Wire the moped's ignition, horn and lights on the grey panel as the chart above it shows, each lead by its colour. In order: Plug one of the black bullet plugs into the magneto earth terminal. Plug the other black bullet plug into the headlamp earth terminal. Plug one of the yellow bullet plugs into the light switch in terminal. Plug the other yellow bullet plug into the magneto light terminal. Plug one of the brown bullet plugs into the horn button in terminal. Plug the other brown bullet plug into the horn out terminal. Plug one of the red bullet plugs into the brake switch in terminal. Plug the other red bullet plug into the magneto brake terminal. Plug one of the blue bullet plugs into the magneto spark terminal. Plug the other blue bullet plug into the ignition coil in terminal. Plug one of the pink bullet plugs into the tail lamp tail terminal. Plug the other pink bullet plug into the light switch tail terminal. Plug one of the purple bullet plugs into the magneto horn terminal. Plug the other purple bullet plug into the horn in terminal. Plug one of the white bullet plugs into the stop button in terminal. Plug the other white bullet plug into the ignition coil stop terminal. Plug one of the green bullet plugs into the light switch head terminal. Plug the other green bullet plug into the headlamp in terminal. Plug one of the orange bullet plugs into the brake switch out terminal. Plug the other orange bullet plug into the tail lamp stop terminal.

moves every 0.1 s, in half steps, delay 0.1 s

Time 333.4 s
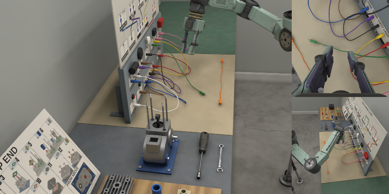C531 R538661612478593470419500559034e621637679

R526524441519436490500e440492469
R526522441521436491500e438486463
R523524442522436494500e441486463
R523524442521436495500e443488462
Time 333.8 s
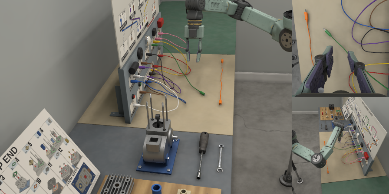C531 R543666601494597477403500523034e611635674

R525526438521436500500
R525532438521436503500
R524538436520440504500
R523542437518448505500e456496460
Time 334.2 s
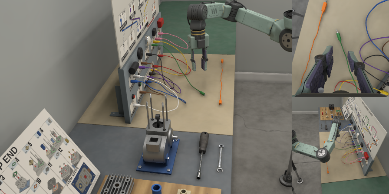C531 R548672589502600492403500477034e600633666

R519534453511464504500
R511522472506478501500
R504508489502492501500
hold
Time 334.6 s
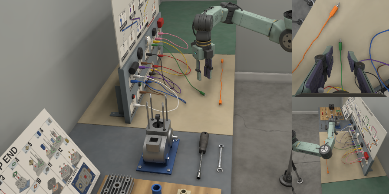C531 R551678580501600500411500455034e593633659

R500500500
hold
R499502502500500500486
R498510504
R495524509500498500500
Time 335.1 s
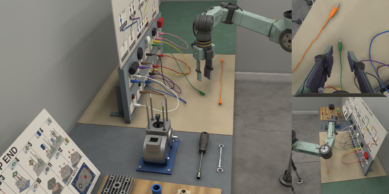C531 R551678580500600500411500455032e592634659

R491546516
R487562523500498500500
R488570521e510534515
R491570516e509530512
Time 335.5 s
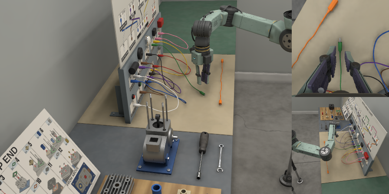C531 R549686583500600500411500454020e593639661

R496554507
R498538504
R501518503
R502508501
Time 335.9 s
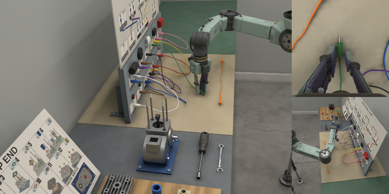C531 R548698585500600500411500454020e594644663

R500502500
hold
R500500500500500500480
hold
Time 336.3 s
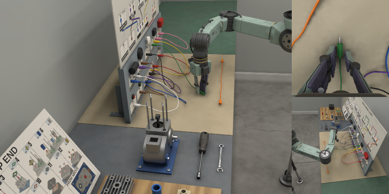C531 R548699585500600500411500454020e595645663

hold
hold
hold
hold
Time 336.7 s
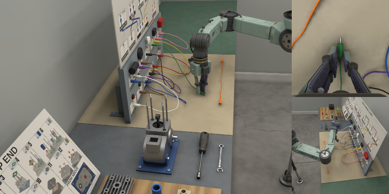C531 R548699585500600500411500454012e595645663

hold
hold
R500494500
R500482500
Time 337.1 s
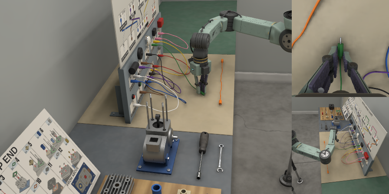C531 R548699585500600500411500454012e595645663

R500458500498506499500
R500438500496516498500
R493428508492534498500e511468509
R488430518487552495500e521470516
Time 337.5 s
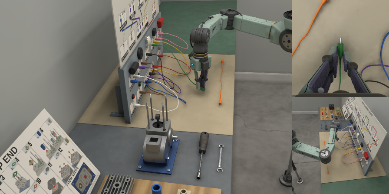C531 R548692585500600499409500458012e595642663

R483442527484562496500
R481458531483564498500
R478466531482566499500
R477470533483568502500e539494528
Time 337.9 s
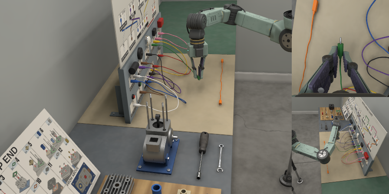C531 R545679591500599487400500503012e602638668

R479470534484566505500e544494531
R480470532484564507500e545492530
R478468531484566507500e543492526
R477468533485566510500e544490524
